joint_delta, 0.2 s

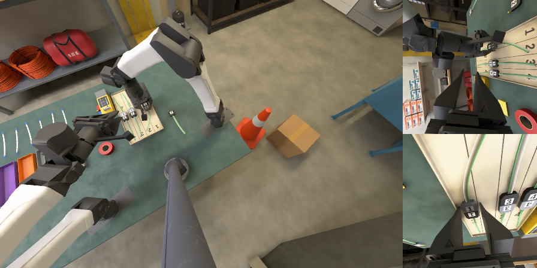R joints 37 22 101 47 101 49, 358 -75 18, 26 -5 -96, 21 98 1, 41. L joints 46 -37 151 -3 95 87, 275 37 173, 70 -60 -38, -23 31 -92, 27. Camera -118 -37 619, 27 -24 -93, -66 -75 0

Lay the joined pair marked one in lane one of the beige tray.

R500500500500500500505
